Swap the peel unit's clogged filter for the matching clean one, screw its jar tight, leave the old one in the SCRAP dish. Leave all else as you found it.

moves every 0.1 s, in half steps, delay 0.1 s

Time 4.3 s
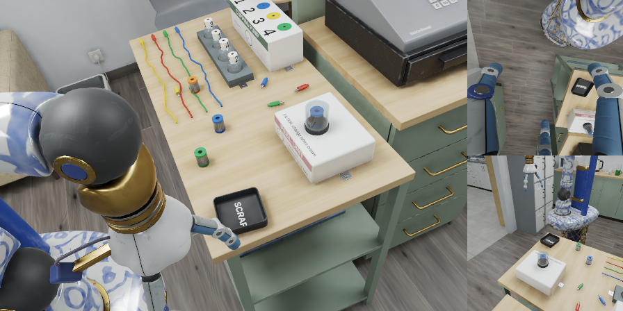C548 R464612306500600500499500600142t500418647i571541647m429541647e383555318

hold
R500494500
R500480500e500482500
R500464500e500464500
R500454500e500456500
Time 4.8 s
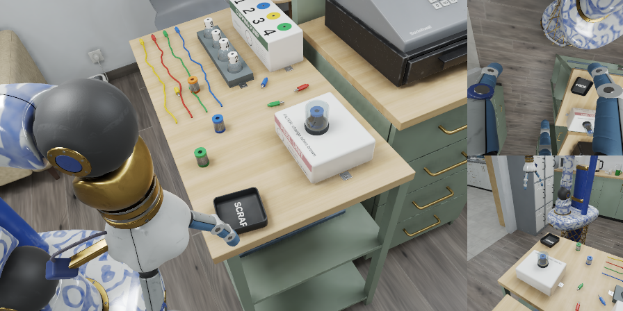C548 R464609307500600500499500600142t500418647i571541647m429541647e383554318

R500452500e500458500
R500454500e500458500
R500464500e500458500
R500480500e500468500
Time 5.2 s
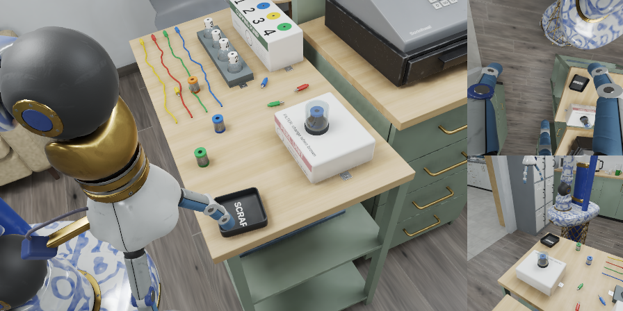C548 R464599307500600500499500600142t500418647i571541647m429541647e383544318

hold
hold
hold
hold
